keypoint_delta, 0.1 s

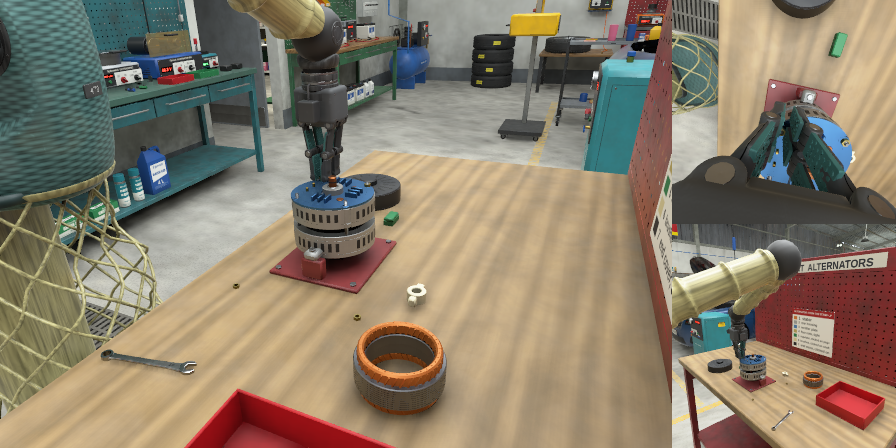R -31 273 827, 1 100 -1, 86 -1 -51, 10. Camera 424, -2 42 91, 100 4 0

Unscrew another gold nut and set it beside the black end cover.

R494500501501501488500501514
